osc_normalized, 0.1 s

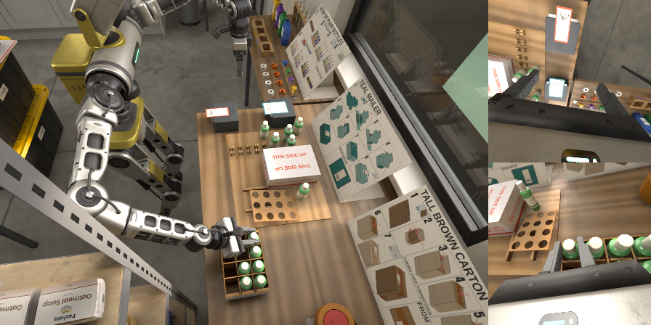R 468 -527 100, 79 17 -59, 21 -98 0, 29. L 455 97 294, 0 0 -100, 0 100 0, 110. Base. Camera 388 -794 948, 7 54 -84, 100 -7 4

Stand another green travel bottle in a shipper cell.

[0.000, 0.001, 0.013, 0.000, 0.000, 0.000, 0.35, 0.000, 0.000, 0.000, 0.000, 0.000, 0.000, -1.00, 0.000, 0.000, 0.000]
